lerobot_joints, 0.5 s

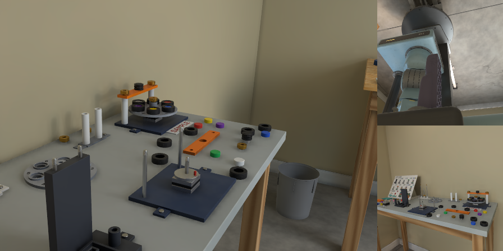R joints 18 4 -13 83 -36 114 -69, 396 -196 209, 0 0 -100, 0 -100 0, 72. Torso joints 283. Base. Camera 1036 866 367, 38 -87 -32, -91 -42 5
{"j1.pos": 18.1, "j2.pos": 4.1, "j3.pos": -13.3, "j4.pos": 83.1, "j5.pos": -36.4, "j6.pos": 113.5, "j7.pos": -68.6, "grip.pos": 100, "t1.pos": 282.8, "forward.pos": 0.0, "left.pos": 0.0, "turn_left.pos": 0.0}

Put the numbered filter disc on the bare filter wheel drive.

{"j1.pos": 18.1, "j2.pos": 4.3, "j3.pos": -13.2, "j4.pos": 83.0, "j5.pos": -36.4, "j6.pos": 113.6, "j7.pos": -68.6, "grip.pos": 100, "t1.pos": 282.8, "forward.pos": 97.1, "left.pos": -0.1, "turn_left.pos": -0.1}
